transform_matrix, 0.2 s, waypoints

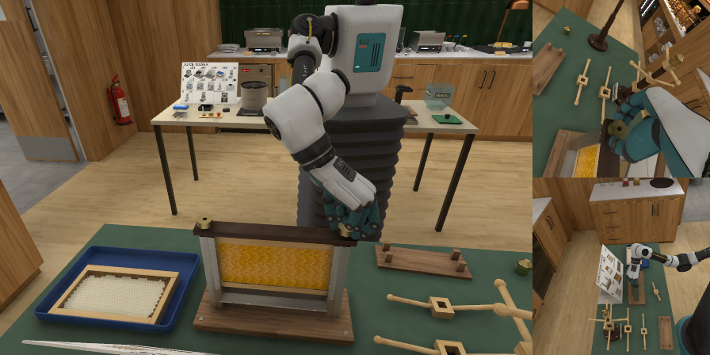R 607 -221 251, 0 0 -100, 51 86 0, 22, tips 15 28 124, 24 65 124, 6 65 124, -10 40 63, -21 39 57. Base. Camera 1013 -395 599, -86 7 -50, 9 100 -2
matrix: -0.862 0.507 -0.001 0.607 0.507 0.862 0.001 -0.221 0.001 0.000 -1.000 0.251; gripper: 0.022; thumb: 0.015 0.028 0.124; index: 0.024 0.065 0.124; middle: 0.006 0.065 0.124; ring: -0.010 0.040 0.063; little: -0.021 0.039 0.057
base: 0.000 0.000 0.000

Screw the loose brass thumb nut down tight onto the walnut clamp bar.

matrix: -0.528 0.849 -0.002 0.606 0.849 0.528 0.002 -0.221 0.003 -0.001 -1.000 0.252; gripper: 0.007; thumb: 0.017 0.048 0.117; index: 0.023 0.056 0.122; middle: 0.006 0.057 0.121; ring: -0.010 0.040 0.061; little: -0.020 0.040 0.055
